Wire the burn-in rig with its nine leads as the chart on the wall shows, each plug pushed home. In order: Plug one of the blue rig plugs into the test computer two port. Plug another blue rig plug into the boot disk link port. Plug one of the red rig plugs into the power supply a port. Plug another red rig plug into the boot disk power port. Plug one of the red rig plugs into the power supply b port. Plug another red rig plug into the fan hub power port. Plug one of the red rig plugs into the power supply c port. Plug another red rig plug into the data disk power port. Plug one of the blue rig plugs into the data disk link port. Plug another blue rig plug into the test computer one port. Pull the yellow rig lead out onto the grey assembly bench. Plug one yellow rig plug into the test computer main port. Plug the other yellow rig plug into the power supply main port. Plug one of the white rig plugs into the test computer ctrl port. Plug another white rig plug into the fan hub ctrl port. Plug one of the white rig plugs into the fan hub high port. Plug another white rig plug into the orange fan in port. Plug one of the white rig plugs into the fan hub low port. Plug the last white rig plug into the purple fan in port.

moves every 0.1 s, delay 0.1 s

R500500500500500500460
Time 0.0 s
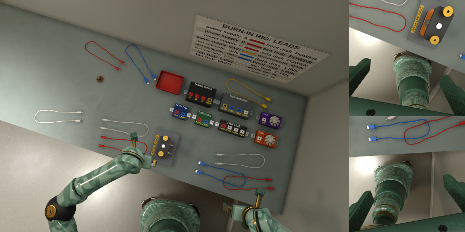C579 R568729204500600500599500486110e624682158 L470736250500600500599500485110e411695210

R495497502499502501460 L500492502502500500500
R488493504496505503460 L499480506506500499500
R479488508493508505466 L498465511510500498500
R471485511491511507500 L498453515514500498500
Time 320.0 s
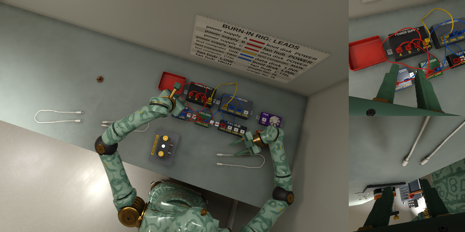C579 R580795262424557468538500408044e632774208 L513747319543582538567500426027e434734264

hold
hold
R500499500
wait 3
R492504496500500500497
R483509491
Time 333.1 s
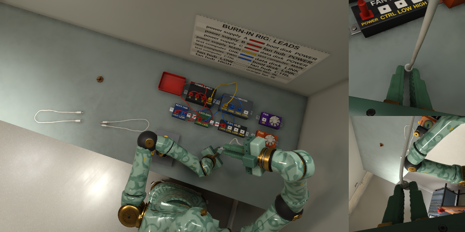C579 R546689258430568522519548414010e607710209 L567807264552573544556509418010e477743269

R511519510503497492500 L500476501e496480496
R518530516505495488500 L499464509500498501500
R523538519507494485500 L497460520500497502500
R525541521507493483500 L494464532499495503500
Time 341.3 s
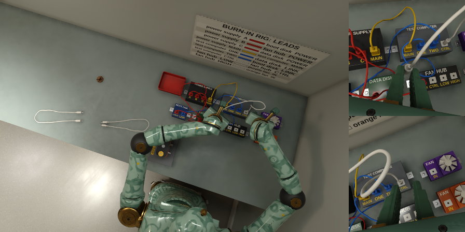C579 R605760302530583547587496451020e621730213 L563770307536582546577502436011e473729265

R507450481501514500500 L528523468502497498500e526499493
R505451478502514501500 L526525470501498497500e524500493
R503454476503513501500 L522529473501498497500e522506495
R502463479502511501500 L513530483
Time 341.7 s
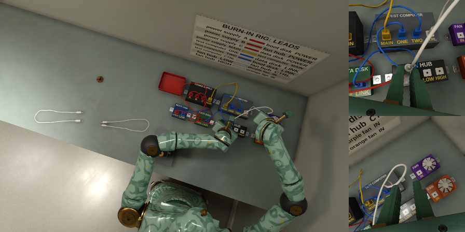C579 R608739295539582541576497435020e615717209 L575780294536579549580501440011e484729262

R501472484502508501500 L505526493
R499483490 L500514498500500499500
R499494495500502500500 L499505499
R500500499 L500500500
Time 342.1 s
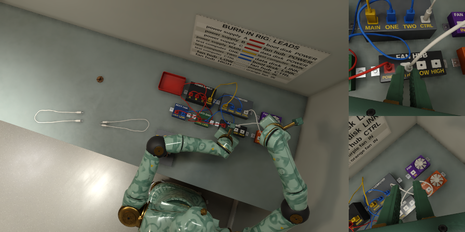C579 R608727288542582539567501426020e613711205 L578791290536578550581500441011e488733263

hold
hold
hold
L499498499
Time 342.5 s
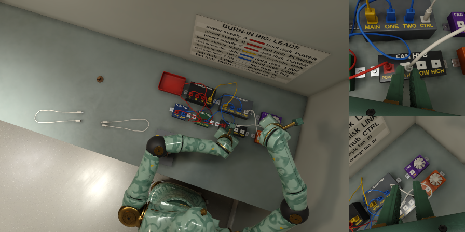C579 R608727288543582538567500426020e612711206 L578791290537578550581500441011e488733263

R500499499
hold
hold
hold
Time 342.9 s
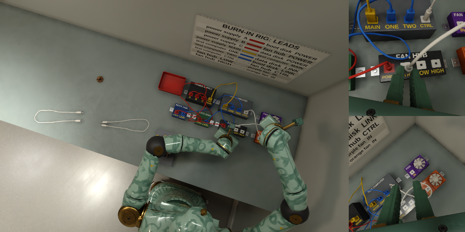C579 R608727288543582538567500426020e612711205 L578791290537578550581500441011e487733263

L500499500
hold
hold
hold
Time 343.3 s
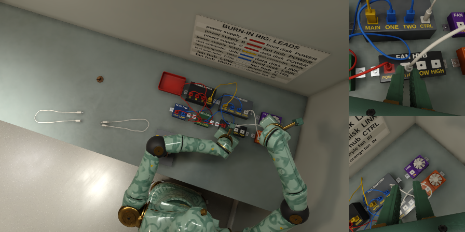C579 R608727288543582538567500426020e612711205 L578791290537578550581500441011e488733263

hold
hold
L505499502501500499500
L509501504503500499500
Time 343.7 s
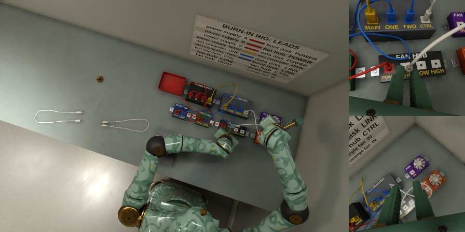C579 R608727288543582538567500426020e612711205 L578791290537578550581500441011e488733263

L508508502
L503515500
L500519500
L499518500
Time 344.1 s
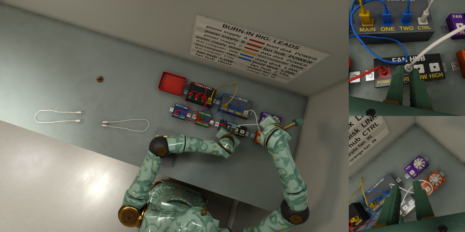C579 R608727288543582538567500426020e612711205 L581794291537577552581501441011e490735262

L501511503
L502503507
L502499506
L501498502500500499500
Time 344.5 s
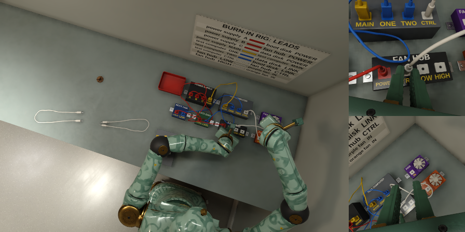C579 R608727288543582538567500426020e612711205 L581799293537577552581501441011e491739263

hold
hold
hold
hold
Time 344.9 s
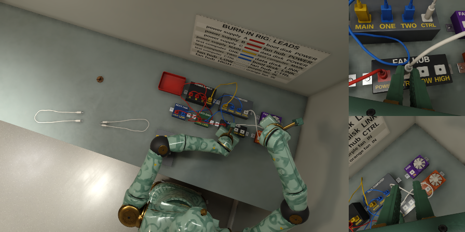C579 R608727288543582538567500426020e612711205 L582799293538577552581500441011e491739263

hold
L499500500
L499502501501500500500
L499504500
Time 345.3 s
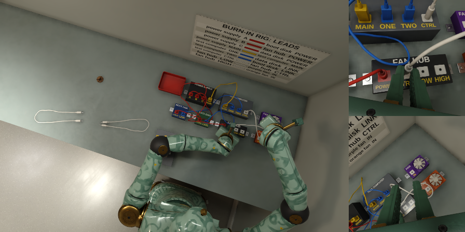C579 R608727288543582538567500426020e612711205 L582799294538576552581500441011e491739263

L500505499
L500507499
L500511499
hold
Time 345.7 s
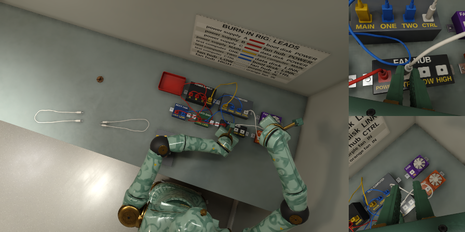C579 R608727287543582538567500426020e612711205 L581799294538575554581501441011e491740263

L500512500
hold
hold
L500504500
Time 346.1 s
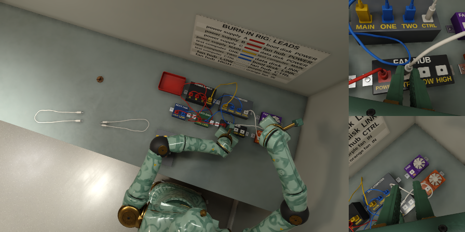C579 R608727287543582538567500426020e612711205 L581800294539574555581501441011e491740264

L500497500
L500496500
hold
hold
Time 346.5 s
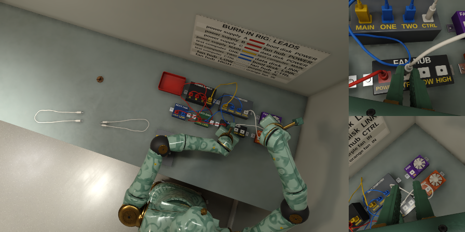C579 R608727288543582538567500426020e612711205 L582799294538576553581501441011e491740264

hold
hold
hold
L499500498
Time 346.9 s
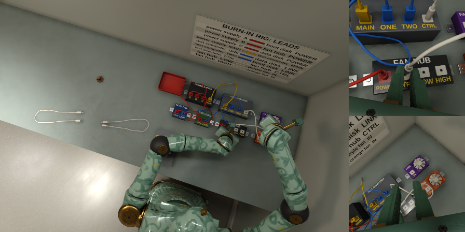C579 R608727288543582538567500426020e612711205 L581799294538576553581501441011e491740263

L499501498
L500503499500500499500e501498499
L500505499e501501500
L500507499e501502500
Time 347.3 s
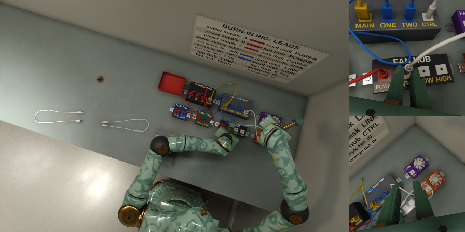C579 R608727288543582538567500426020e612711205 L581800294538576553581500441011e491739263

L499509499e501505501
L500506500
hold
L500503500
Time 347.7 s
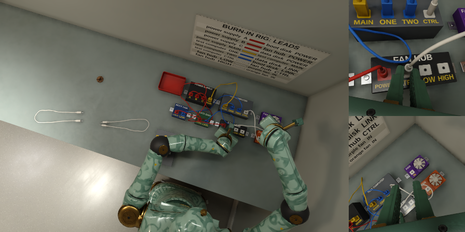C579 R608727288543582538567500426020e612710205 L581802293539575553581500441011e491740263

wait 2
L500505500
L501508501
L501512501
L501513501
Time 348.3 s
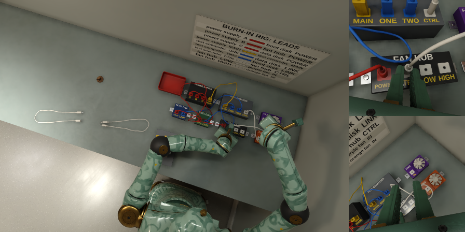C579 R608727287543582538567500426020e612710205 L581803293539575553581500441011e491741264

L501512501
hold
hold
L501514501
L501515501
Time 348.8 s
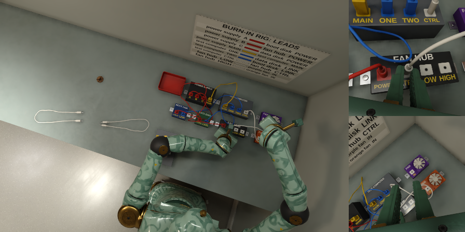C579 R608727287543582538567500426020e612711205 L581803293539574554581500441011e491742264

L501515501
L501514501
hold
hold
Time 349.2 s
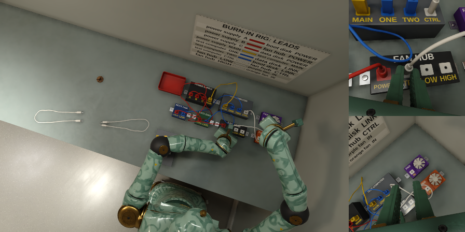C579 R608727287543582538567500426020e612711205 L581804294539574555581500441011e491742264

hold
L501514501
L501515501
L501515501
hold
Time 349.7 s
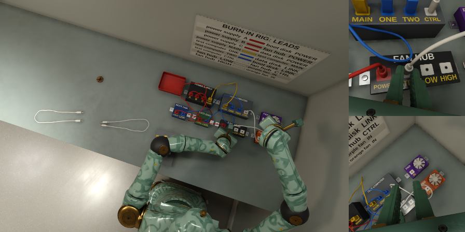C579 R608727287543582538567500426020e612711205 L581804294540574555581500441011e491742264

hold
L501515500
hold
L501515500
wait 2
L500507500
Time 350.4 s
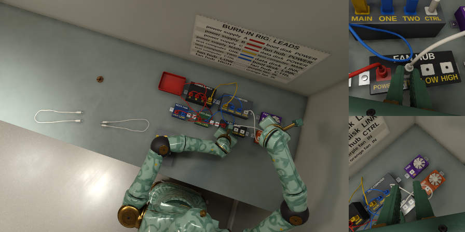C579 R608726287543582538567500426020e612710205 L581805294539574555581500441011e491743264

L500501499497500502510
L499499499
L499499499
hold
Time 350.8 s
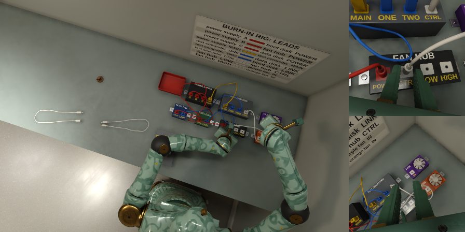C579 R608727288543582538567500426020e612711205 L581805294538576553581500441021e491742264

hold
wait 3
L500500500
hold
hold
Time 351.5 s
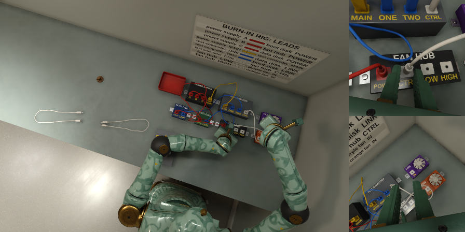C579 R608727288543582538567500426020e612710205 L581804294538576553581500441021e491742264

hold
L495490494
L490479488500501501500
L483467486499504505500
L477463488499506510500
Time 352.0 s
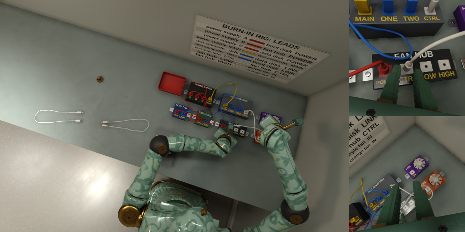C579 R608727288543582538567500426020e612710205 L580801291538576553581500441021e489739264

L476468494498509514500
L479478500498511516510
L481486507498511517500
L482491509498511517500
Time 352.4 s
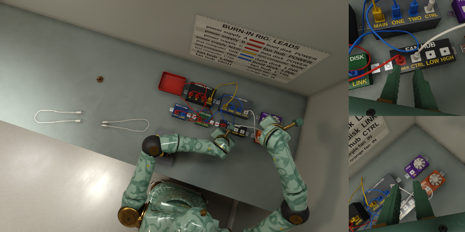C579 R608727288543582538567500426020e612710205 L571788289530583547572512432031e483730263

L483492510498511517500
L483492510498511517500
L484491510498510517500
L483491510498510516500
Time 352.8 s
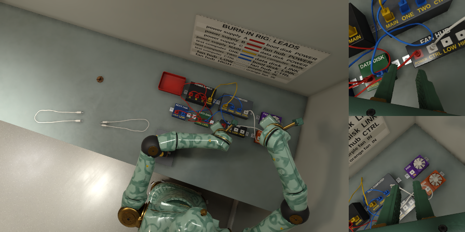C579 R608727288543582538567500426020e612710205 L564784293516590541555526421031e483729263

L483491510498511516500
L483491510498511517500
L483491510498511517500
L483491510499510517500
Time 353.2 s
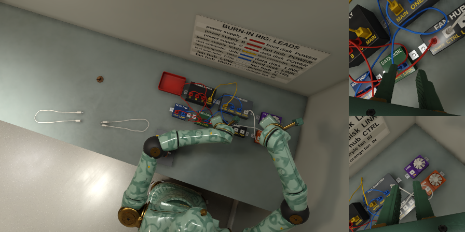C579 R608727288543582538567500426020e612710205 L557781297501593536535534413031e486728261

L483491511499510516500
L483490511498511516500
L483490511498511516500
L483490511498511517500
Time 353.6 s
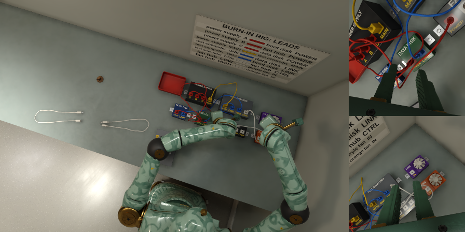C579 R608727288543582538567500426020e612710205 L550777302484592535513537408031e490729260

L483490510499511517500
L483490511499511517500
L483489511499510516500
L484489511498510516500
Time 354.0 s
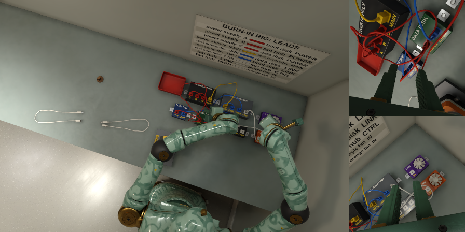C579 R608727288543582538567500426020e612710205 L543773306468588536489535407031e494729258

L484489511498511516500
L484489511498511517500
L483489512499511517500
L484489512499511516500
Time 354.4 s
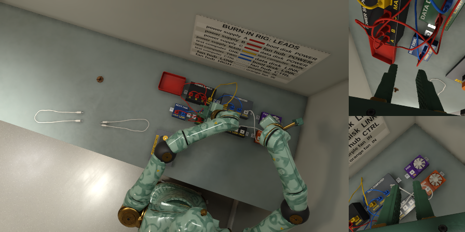C579 R608727288543582538567500426020e612710205 L536769311455580539468526409031e496730257

L484489512499511516500
L484488512499511516500
L484488512498511517500
L485488511498510516500
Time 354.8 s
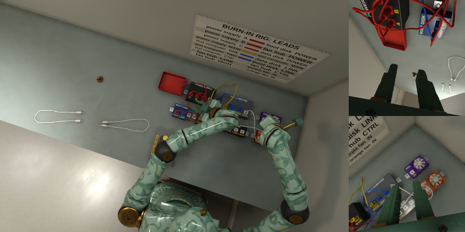C579 R608727288543582538567500426020e612710205 L529764316444569546449515416031e496731258

L488491509499508513500
L491493507499507510500e497496501
L495496504500504506500
L498497501
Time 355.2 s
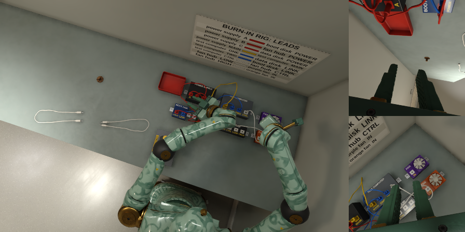C579 R608727288543582538567500426020e612711205 L524761320438559552437501423031e494731259

L500498499500500500500
hold
hold
B500500501
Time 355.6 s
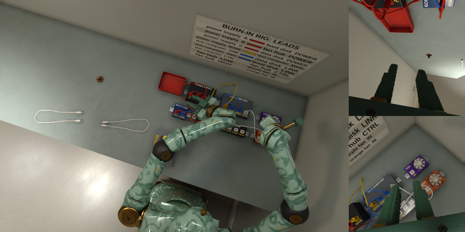C579 R608727288543582538567500426020e612711205 L524760321437557553436500423031e494731258

L499500499 B499502508
B497504521
B494508536
B491511550
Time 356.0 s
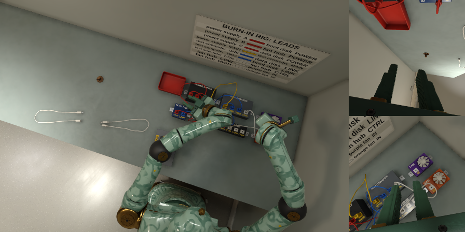C579 R602727291541582540570500428020e610711208 L516760321435557550439500421031e490731258

B489513561
B487514569
L500499499 B486516574
B486516576
